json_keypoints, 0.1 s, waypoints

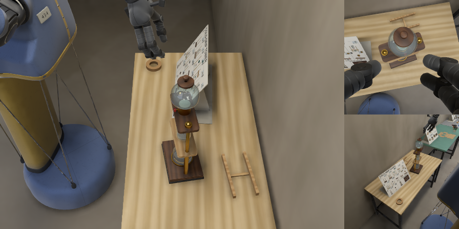R 661 -231 626, 40 0 -92, 0 -100 0, 60, tips 0 -42 177, 15 40 178, -15 40 178. Base. Camera 924 -1182 1421, -15 64 -75, 97 23 1
{"arm": {"points": [613.1, -231.6, 736.2, 660.8, -191.3, 626.3, 661.0, -270.9, 626.1], "thumb": [0.0, -41.8, 176.9], "index": [15.2, 40.5, 178.2], "middle": [-15.2, 40.2, 177.9]}, "base": [0.0, 0.0, 0.000]}

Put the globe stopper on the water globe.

{"done": true}
